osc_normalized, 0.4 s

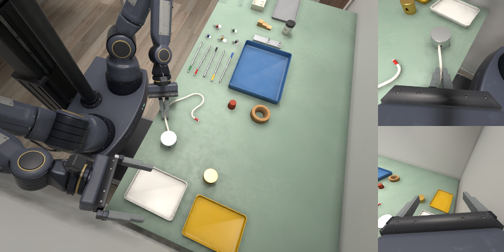R 384 -310 256, 93 15 -34, 24 -94 24, 110. L 305 9 23, 27 -63 -73, -92 -39 0, 6. Camera 486 -356 764, -9 42 -90, 95 30 4

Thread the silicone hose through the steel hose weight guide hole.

[0.000, 0.000, 0.000, 0.000, 0.000, 0.000, -1.00, 0.125, -0.166, 0.033, 0.012, -0.004, -0.026, 1.00]
